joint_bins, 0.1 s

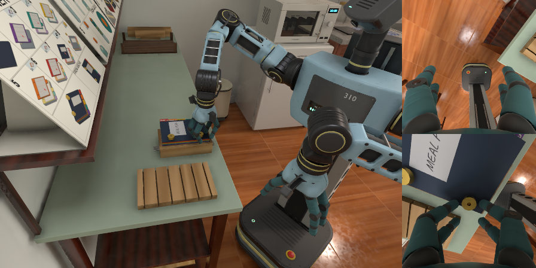R joints -35 122 29 117 -71 70 46, 417 -290 889, 0 0 -100, -100 7 0, 35, tips 19 -25 131, 19 26 132, -19 25 131, -19 -25 131. L joints 99 30 -82 87 -83 103 -32, 500 114 982, 0 0 -100, 0 -100 0, 112, tips 19 66 131, 19 -66 131, -19 -66 131, -19 66 131. Torso joints 603. Base. Camera 900 213 1449, -53 -57 -62, -76 65 6

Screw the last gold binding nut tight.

129 123 128 131 125 131 85 79 128 128 128 128 128 128 128 128 128 128 128 128 128 128 128 128 128 128 128 255 128 128 128 128 128 128 128 128 128 128 128 128 128 128 128 128
